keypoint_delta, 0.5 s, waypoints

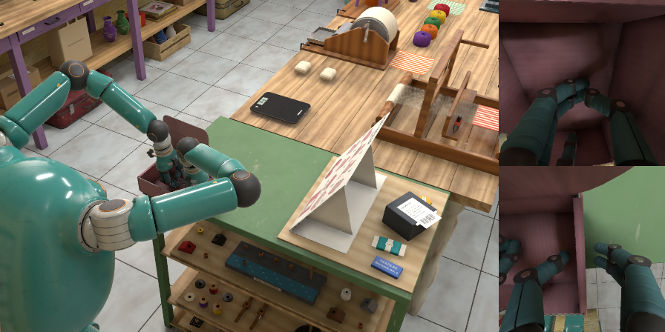R -138 1172 1269, 11 98 18, 85 0 -52, 35, tips 0 -26 145, 12 26 146, -12 26 146. L -232 1191 1351, 17 98 5, 56 -14 81, 0, tips 0 0 141, 12 3 143, -12 0 144. Base. Camera 2057, 1 63 77, 100 -2 0

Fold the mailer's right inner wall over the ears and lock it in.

R507448493497500503504500497t500499500i500500501m500501501 L498512500497501497498501497t500479486i500514492m500517490 B500500500
